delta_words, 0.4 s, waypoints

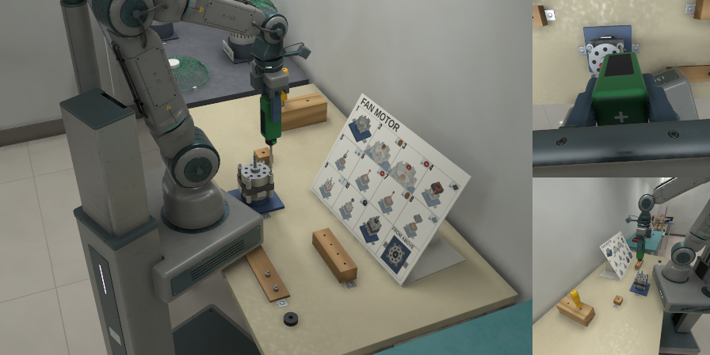R 5 823 1397, 3 100 0, 42 -1 -91, 42. Base. Camera 1112, -1 59 81, 100 1 0

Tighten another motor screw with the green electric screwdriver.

R right 1 down 10 away 1 tipaway 0 close 10 B500500500
